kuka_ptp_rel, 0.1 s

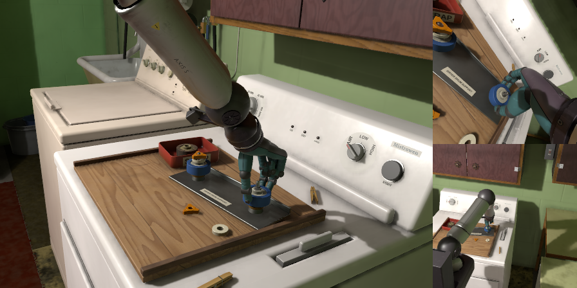R joints 18 64 20 77 9 6 -49, 710 -9 66, 6 -8 -99, 91 41 2, 51, tips 15 12 125, 24 78 126, 6 77 125, -10 42 56, -22 41 51. Torso joints 890. Base. Camera 276 -602 445, 45 81 -36, 88 -47 4

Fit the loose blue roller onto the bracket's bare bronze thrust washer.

GRIP(35.7)
